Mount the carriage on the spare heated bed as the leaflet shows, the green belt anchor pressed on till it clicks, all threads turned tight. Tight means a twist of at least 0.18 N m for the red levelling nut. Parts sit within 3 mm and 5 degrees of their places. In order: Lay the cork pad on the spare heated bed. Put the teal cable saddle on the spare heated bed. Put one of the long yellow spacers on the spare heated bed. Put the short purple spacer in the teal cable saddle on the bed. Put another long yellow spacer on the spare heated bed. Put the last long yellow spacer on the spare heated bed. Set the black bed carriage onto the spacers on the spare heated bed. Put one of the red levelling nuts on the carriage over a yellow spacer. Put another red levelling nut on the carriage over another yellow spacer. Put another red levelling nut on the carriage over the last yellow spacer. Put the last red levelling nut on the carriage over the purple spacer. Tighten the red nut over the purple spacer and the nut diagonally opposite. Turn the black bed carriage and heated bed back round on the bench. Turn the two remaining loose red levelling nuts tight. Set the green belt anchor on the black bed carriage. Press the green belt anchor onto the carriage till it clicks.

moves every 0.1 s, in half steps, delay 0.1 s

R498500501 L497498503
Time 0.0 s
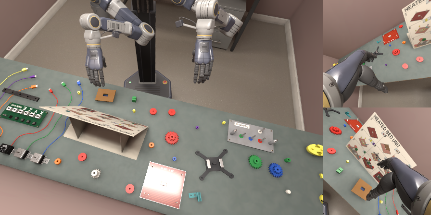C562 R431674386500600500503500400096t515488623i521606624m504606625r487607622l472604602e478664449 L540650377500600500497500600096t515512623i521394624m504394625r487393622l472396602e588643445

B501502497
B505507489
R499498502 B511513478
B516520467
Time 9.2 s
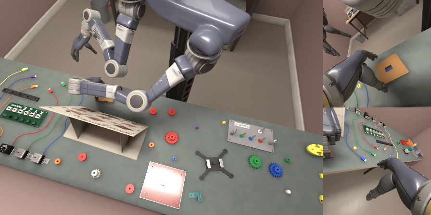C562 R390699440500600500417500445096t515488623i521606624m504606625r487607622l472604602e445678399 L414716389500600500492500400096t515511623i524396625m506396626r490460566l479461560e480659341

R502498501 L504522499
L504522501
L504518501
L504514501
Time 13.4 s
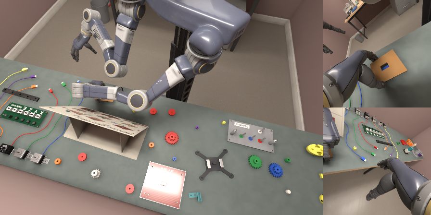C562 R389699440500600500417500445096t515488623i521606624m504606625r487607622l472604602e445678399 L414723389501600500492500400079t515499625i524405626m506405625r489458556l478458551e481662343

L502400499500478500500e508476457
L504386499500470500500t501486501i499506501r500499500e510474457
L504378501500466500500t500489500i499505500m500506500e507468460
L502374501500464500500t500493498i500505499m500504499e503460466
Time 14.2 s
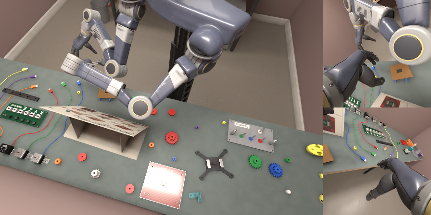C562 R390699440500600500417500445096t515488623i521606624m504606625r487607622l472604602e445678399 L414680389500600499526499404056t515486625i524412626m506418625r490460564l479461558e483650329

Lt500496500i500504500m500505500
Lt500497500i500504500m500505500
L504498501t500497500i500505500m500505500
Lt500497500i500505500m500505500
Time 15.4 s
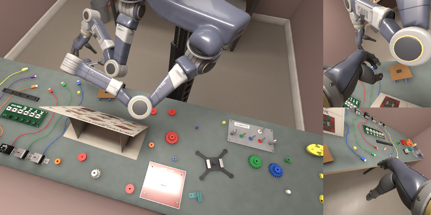C562 R389699440500600500417500445096t515488623i521606624m504606625r487607622l472604602e445678399 L414680389501600500526499404021t515471625i524433626m506438626r490460566l479461560e483650329

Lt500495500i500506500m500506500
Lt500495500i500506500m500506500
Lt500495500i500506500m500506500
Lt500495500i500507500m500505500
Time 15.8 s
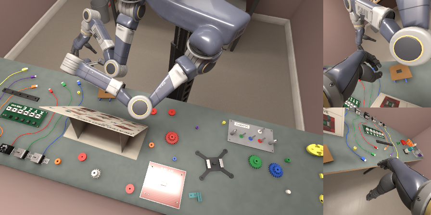C562 R389699440500600500417500445096t515488623i521606624m504606625r487607622l472604602e445678399 L414680389501600500526499404007t515465625i524440626m506445626r490460566l479461560e483650329

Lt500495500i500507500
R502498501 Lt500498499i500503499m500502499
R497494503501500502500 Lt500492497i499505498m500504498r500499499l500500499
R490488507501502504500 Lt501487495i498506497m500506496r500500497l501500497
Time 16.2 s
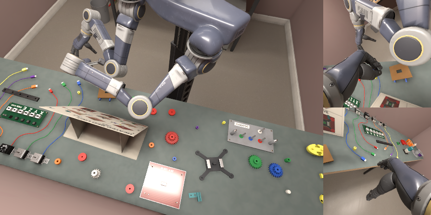C562 R389699440500600500417500445096t515488623i521606624m504606625r487607622l472604602e445678399 L414680389501600500526499404000t515460625i524448626m506449626r490460566l479461560e483650329

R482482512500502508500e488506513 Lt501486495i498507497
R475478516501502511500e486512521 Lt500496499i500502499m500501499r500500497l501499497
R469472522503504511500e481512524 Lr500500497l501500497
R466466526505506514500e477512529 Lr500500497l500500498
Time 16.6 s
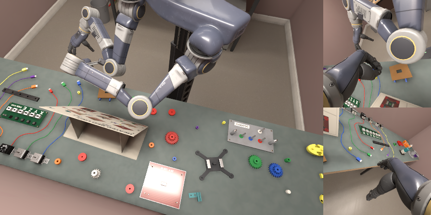C562 R385696443495600501416496446096t515488623i521606624m504606625r487607622l472604602e442679402 L414680389501600500526499404000t516457624i524449625m507450625r490460563l479461557e483650329

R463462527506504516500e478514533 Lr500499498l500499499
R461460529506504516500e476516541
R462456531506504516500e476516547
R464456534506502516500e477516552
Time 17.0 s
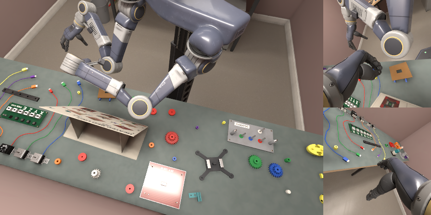C562 R376688449484599505415489449096t515488623i521606624m504606625r487607622l472604602e436682410 L414680389501600500526499404000t516458624i524449625m507450625r490459560l479460555e483650329

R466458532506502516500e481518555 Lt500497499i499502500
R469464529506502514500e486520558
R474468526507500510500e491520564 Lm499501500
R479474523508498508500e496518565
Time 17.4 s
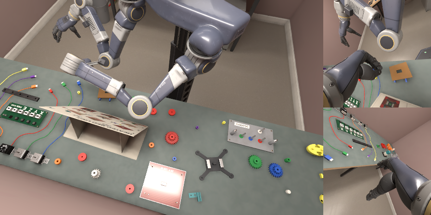C562 R367679456474596510416482449096t515488623i521606624m504606625r487607622l472604602e431686422 L414680389501600500526499404000t516458624i524449626m507450625r490459560l479460555e483650329

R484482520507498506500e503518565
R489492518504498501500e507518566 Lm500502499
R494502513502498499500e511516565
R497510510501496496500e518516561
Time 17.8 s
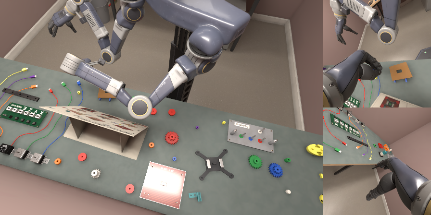C562 R362675461471595514417482447096t515488623i521606624m504606625r487607622l472604602e431689437 L414680389501600500526499404000t515458624i524449626m506450625r490459560l479460555e483650329

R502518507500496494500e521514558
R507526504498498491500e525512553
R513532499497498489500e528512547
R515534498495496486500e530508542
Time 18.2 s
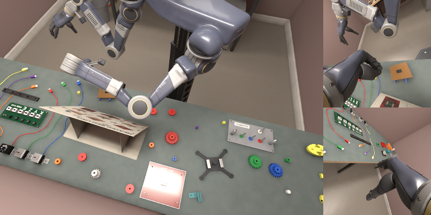C562 R362679463476596514417487446096t515488623i521606624m504606625r487607622l472604602e435693450 L414680389501600500526499404000t516458624i524449626m506450625r490459560l479460555e483650329

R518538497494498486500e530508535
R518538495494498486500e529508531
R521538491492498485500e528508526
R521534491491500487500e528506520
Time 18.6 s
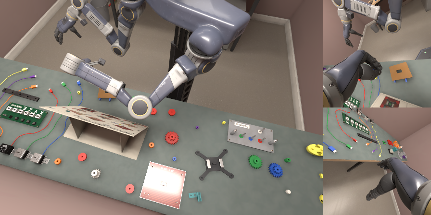C562 R366688462486599510417494444096t515488623i521606624m504606625r487607622l472604602e442695458 L414680389501600500526499404000t516458624i524449626m506450625r490459560l479460555e483650329

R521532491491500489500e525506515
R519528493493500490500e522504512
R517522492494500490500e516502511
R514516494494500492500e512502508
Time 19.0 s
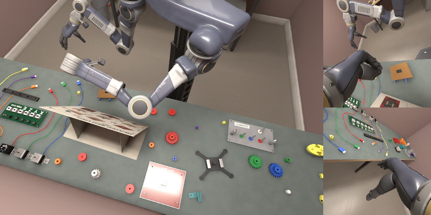C562 R370696459496600503417498445096t515488623i521606624m504606625r487607622l472604602e447696462 L414680389501600500526499404000t516458624i524449626m506450625r490459560l479460555e483650329

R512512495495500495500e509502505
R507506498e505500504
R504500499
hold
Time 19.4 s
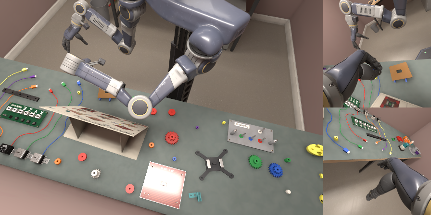C562 R372699458500600500417500445096t515488623i521606624m504606625r487607622l472604602e450696463 L414680389501600500526499404000t516458624i524449626m506450625r490459560l479460555e483650329

hold
L508518502500504500500
L514540508500508500500t499506502i501493502m501492502r500500501l500500501
L518560511500514500500t499529504i503472504m501475504r500500503l500500502
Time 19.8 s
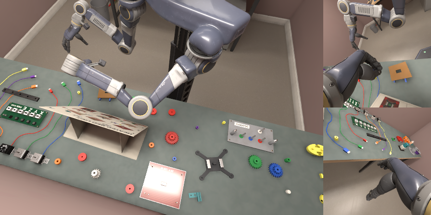C562 R372699458500600500417500445096t515488623i521606624m504606625r487607622l472604602e450696463 L415683389501600500525499403000t515458624i524448626m506450625r490459560l479460555e483650329

L522572512499518502500t500545501i503455501m501456502r500500504l500500503
L523580515501518502500t500543497i499460497m499458498r500499503l500500502
L521584514502518501500i497476495m499472496r500500502l500500502e511532513
L518580509500518500500r500500502
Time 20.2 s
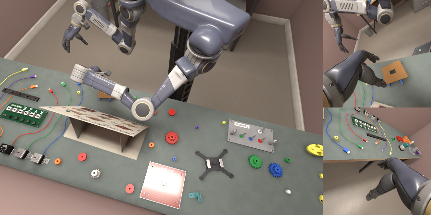C562 R372699458500600500417500445096t515488623i521606624m504606625r487607622l472604602e450696463 L419700393500600500512500401086t515504625i525403627m506403627r490459564l478460558e486659332

L514570508500516500500l500501501
L509556505r500501501
L504542501
L502522499l501500501
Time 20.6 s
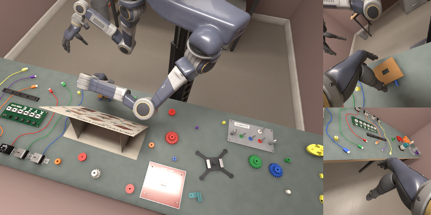C562 R372699458500600500417500445096t515488623i521606624m504606625r487607622l472604602e450696463 L421715394500600500503500400096t515510624i524401626m506396625r490460566l478461559e487664335

L504506501
hold
hold
L502508499
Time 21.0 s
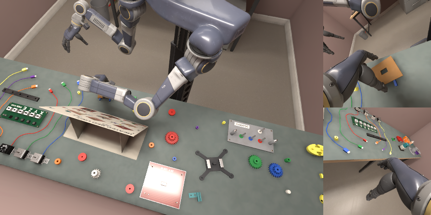C562 R372699458500600500417500445096t515488623i521606624m504606625r487607622l472604602e450696463 L421717394500600500503500400096t515510624i524401626m506396625r490460566l479461560e488665336

L502520499
L502524499
L502520501499500502500
L502516501
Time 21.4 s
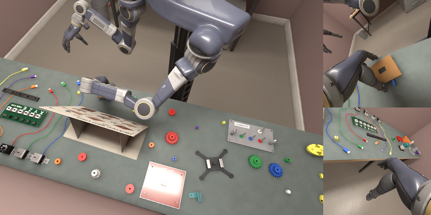C562 R372699458500600500417500445096t515488623i521606624m504606625r487607622l472604602e450696463 L421721394500600500503500400096t515510624i524401626m506396625r490460566l479460560e488667337

L502514499
L502512499
L504508501
L504504501
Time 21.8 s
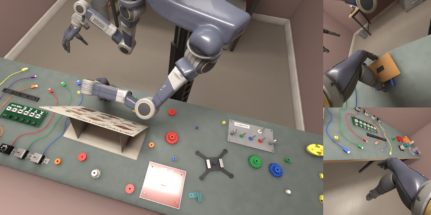C562 R372699458500600500417500445096t515488623i521606624m504606625r487607622l472604602e450696463 L421724394500600500503500400096t515510624i524401626m506396625r490460566l479460560e488668338

hold
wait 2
Lt500493501i500500499m500505500
Li500500499
Lt500494500i500499499m500505500
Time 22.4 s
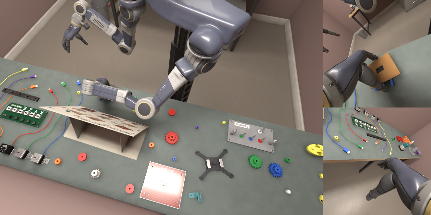C562 R372699458500600500417500445096t515488623i521606624m504606625r487607622l472604602e450696463 L421724394500600500503500400094t515508624i523402627m506397625r490460566l479460560e489668338

Lt500496500i500497498m500505500
Lt500496500m500505500
Lt500501500i501492498m500505500
Lm500505500
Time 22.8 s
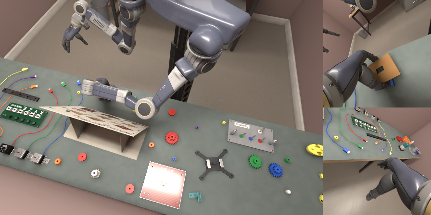C562 R372699458500600500417500445096t515488623i521606624m504606625r487607622l472604602e450696463 L421724394500600500503500400083t515502624i523404627m506404625r490460566l479460560e489668338

Lt500496500i500495498m500501500
Lt501488501i500502500m500501500r500500498l500500498
Lt501483501i500505501m500504500r500500497
Lt500485501i500505502m500508500r500500497l501500497
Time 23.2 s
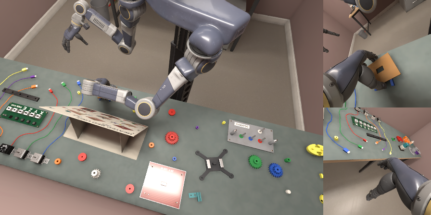C562 R372699458500600500417500445096t515488623i521606624m504606625r487607622l472604602e450696463 L421724394500600500503500400082t515499624i524400626m506404625r490460565l479460559e489668338

Li500505502m500513500r500500497
Lr500500497l501500498
Lt499487500r500500497l500500498
Lr500500497l500500498
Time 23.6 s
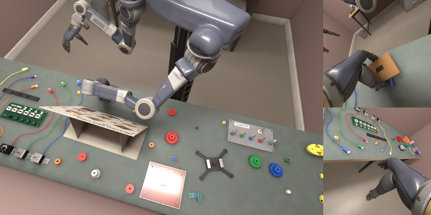C562 R372699458500600500417500445096t515488623i521606624m504606625r487607622l472604602e450696463 L421724394500600500503500400080t515498625i524402627m506404625r490460562l479460556e489668338

hold
Li500502500r500499497l500499498
hold
hold
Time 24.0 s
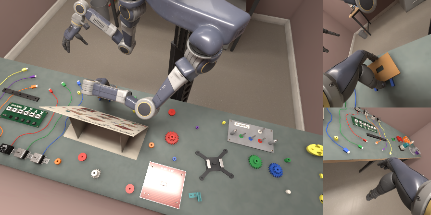C562 R372699458500600500417500445096t515488623i521606624m504606625r487607622l472604602e450696463 L421724394500600500503500400080t515499624i524404627m506405626r490460558l479460553e489668338

Lt500484500m500510499r500499499l500499498
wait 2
L502476499i500499500r499499499
L502448499e494480484
L502420501500490500500e495472474
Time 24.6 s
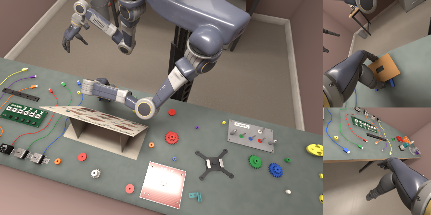C562 R372699458500600500417500445096t515488623i521606624m504606625r487607622l472604602e450696463 L421723394500600500503500400080t515499624i524404627m506405625r490458556l478458551e489668337

L504402501500480500500t499486501i500502501m500512500r500499500e500474471
L504388499500472500500e500470469
L502380501500468500500e498462470
L502376501500466500500e493456473
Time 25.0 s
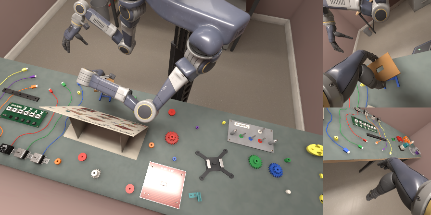C562 R372699458500600500417500445096t515488623i521606624m504606625r487607622l472604602e450696463 L421702394500600500516500401080t515499625i524403627m506404625r490458556l478458551e489662331

L504376501500464500500e490452476
L504376501501464498500e487444480
L502376501501466498500e483438487
L505378495500466500500e482432489
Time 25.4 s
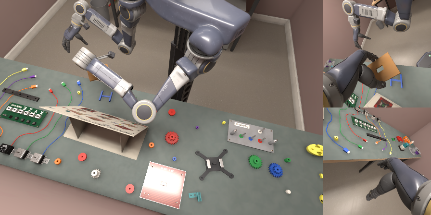C562 R372699458500600500417500445096t515488623i521606624m504606625r487607622l472604602e450696463 L421675394500600499542500409080t515499625i524403627m506405625r490457556l478458551e486651325

L511382489500466500500e489434487
L528400466502464501500e509450474
L543424441502464501500e533468457
L558456419500466500500e555484443
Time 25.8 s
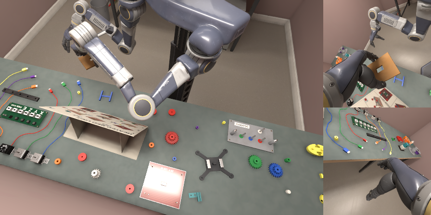C562 R372699458500600500417500445096t515488623i521606624m504606625r487607622l472604602e450696463 L423650390499600500564500423080t515499625i524403627m506405625r490457556l478458551e485637321

L568482405501466498500
L571494399501466498500
L571498399500466500500
L571500399498466499500e596518454
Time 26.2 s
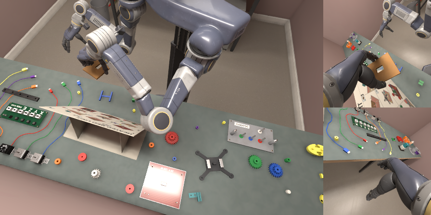C562 R372699458500600500417500445096t515488623i521606624m504606625r487607622l472604602e450696463 L437644370499600500582501443080t515499625i524403627m506405625r490457556l478458551e501637308

L573502400499466498500e600516461
L573500400501466498500
L572500398501466498500
L572500398501466498500
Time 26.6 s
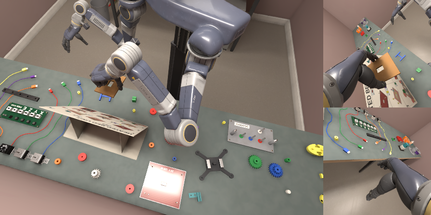C562 R372699458500600500417500445096t515488623i521606624m504606625r487607622l472604602e450696463 L455644345499600500595501470080t515499625i524403627m506405625r490457556l478458551e528644299

L571500399500466500500e607506494
L571500399498466499500e615494499
L571500399498466499500e601502509
L571500399500466500500e586510518
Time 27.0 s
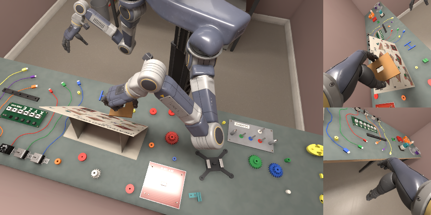C562 R373699458500600500417500445096t515488623i521606624m504606625r487607622l472604602e450696463 L470644323499600500600501497080t515499625i524403627m506405625r490457556l478458551e552645300

L570500399501466498500e594494520
L570500399501466498500e583488523
L571498399498464499500e568500525
L571498401498464499500e551508525
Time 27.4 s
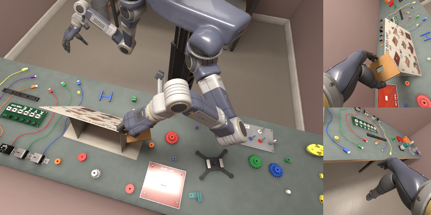C562 R373699458500600500417500445096t515488623i521606624m504606625r487607622l472604602e450696463 L486644300500600500597500523080t515499625i524403627m506405625r490457556l478458551e570645305

L569500401498466499500e540502521
L569504401500466500500e536502520
L568512405500466500500e532506519
L558534419498466499500
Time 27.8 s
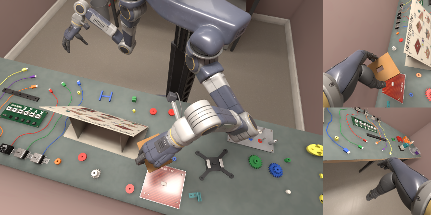C562 R373699458500600500417500445096t515488623i521606624m504606625r487607622l472604602e450696463 L499644280500600500589500545080t515499625i524403627m506405625r490457556l478458551e576646309

L547562436498464499500
L530590460498464499500
L513612485498466499500
L501620498498466499500
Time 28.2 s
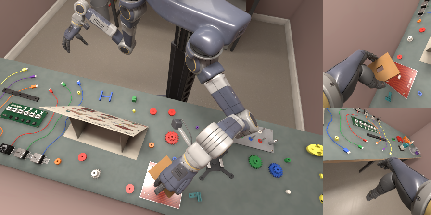C562 R373699458500600500417500445096t515488623i521606624m504606625r487607622l472604602e450696463 L510658265500600500574500567080t515499625i524403627m506405625r490457556l478458551e581654315

L498620501500466500500
L499620504500466500500
L501622504498464499500
L501620502498464499500i499501500m501512500e475564561
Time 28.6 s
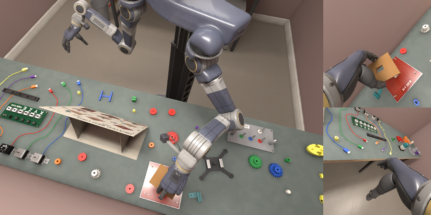C562 R373699458500600500417500445096t515488623i521606624m504606625r487607622l472604602e450696463 L510685265500600501554500584080t515499625i524403627m506405625r490457556l478458551e578673327

L499616502501466498500e474554557
L499604502501472498500e471546552
L502590501498476499500e473538544
L502568501498486499500
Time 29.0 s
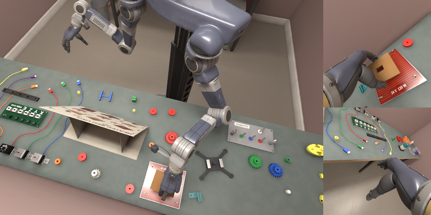C562 R373699458500600500417500445096t515488623i521606624m504606625r487607622l472604602e450696463 L510710265500600501531499595080t515498625i523403627m507404626r490457556l478458551e572685340

L501548502
L501524502
L502508501500498500500
hold
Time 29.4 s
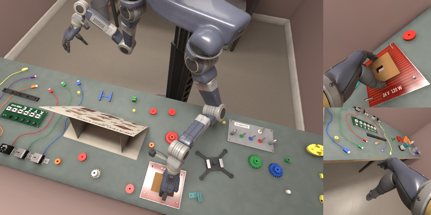C562 R373699458500600500417500445096t515488623i521606624m504606625r487607622l472604602e450696463 L510722265500600500525500597080t515498625i523403627m507404626r490457556l478458551e569690346

hold
L503502505496500499500
L502504507494500498500
L500508506
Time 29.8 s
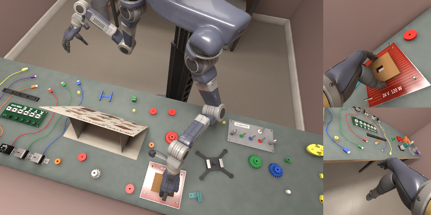C562 R373699458500600500417500445096t515488623i521606624m504606625r487607622l472604602e450696463 L510723265501600498524501597080t515498625i523403627m507404626r490457556l478458551e568691348

L501510502
L502510501i501501500m499512499
hold
L504502507
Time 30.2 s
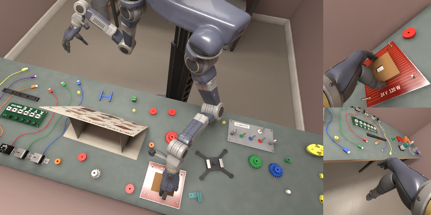C562 R373699458500600500417500445096t515488623i521606624m504606625r487607622l472604602e450696463 L510724266501600498524502597080t515498625i523403627m507404626r490457556l478458551e568691349

L506500516
L507498521
L507500521
L505500520
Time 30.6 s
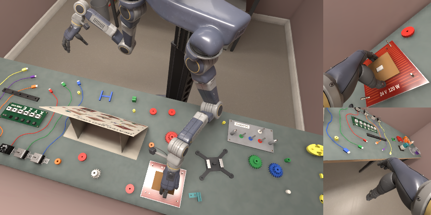C562 R373699458500600500417500445096t515488623i521606624m504606625r487607622l472604602e450696463 L510725268501600498524502597080t515497625i524402626m506403625r490457556l478458551e567692352

L505500520
L505500520e500504521
L505498518
L505498512
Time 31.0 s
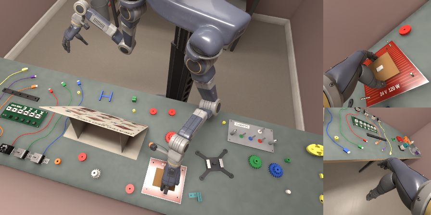C562 R373699458500600500417500445096t515488623i521606624m504606625r487607622l472604602e450696463 L511725272501600498524502597080t515497625i524402626m506403625r490457556l478458551e567694357

hold
hold
hold
Lt500494500i500501500m500507500
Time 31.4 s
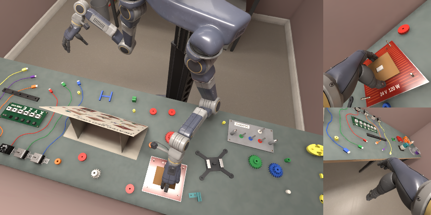C562 R373699458500600500417500445096t515488623i521606624m504606625r487607622l472604602e450696463 L512725273501600498524502597080t515498625i524402626m506404625r490457556l478458551e566694358

L502498501t500499500i500499500m500500501
Lt500501500i500498500m500498500
L501494502t500502501i500497500m500497500
L501484502t500504500i500497499m500497499
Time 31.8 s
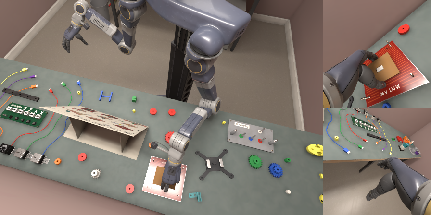C562 R373699458500600500417500445096t515488623i521606624m504606625r487607622l472604602e450696463 L512725273501600498524502597083t515499625i524400626m506402626r490457556l478458551e566694358

L502474501t500509499i500497499m500494500r500501502l500501501
L502460501t500508499i500496499r500501504l501503503
L499448502t500506499l501502505
L502438501r500501506l500501503
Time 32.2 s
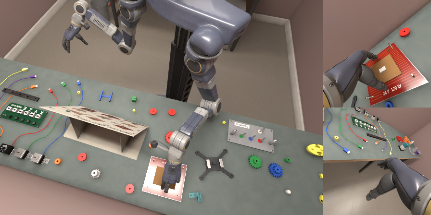C562 R373699458500600500417500445096t515488623i521606624m504606625r487607622l472604602e450696463 L512719274501600498524502597096t515508624i524398626m506396625r490458558l478460552e567693356

L502432501t500501500r500501505l500500502e519478455
L501436502r500501504l500500502e519478455
L501448502r500500502e512482464
L502470501l500500502
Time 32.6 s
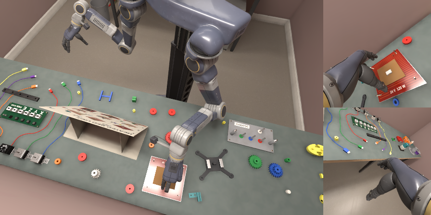C562 R373699458500600500417500445096t515488623i521606624m504606625r487607622l472604602e450696463 L512705274501600497524502597096t515510624i524396625m506395625r490460564l478461556e571689347

L500488500r500500501
Ll501500502
L502500501
hold
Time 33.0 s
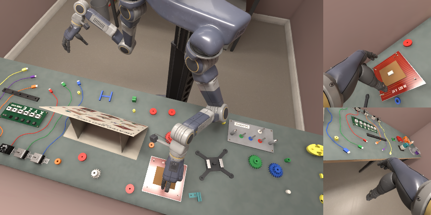C562 R373699458500600500417500445096t515488623i521606624m504606625r487607622l472604602e450696463 L512701273501600498524502597096t515510624i524396625m506395625r490460566l479461559e571687344

hold
hold
L501502502
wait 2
L502498501
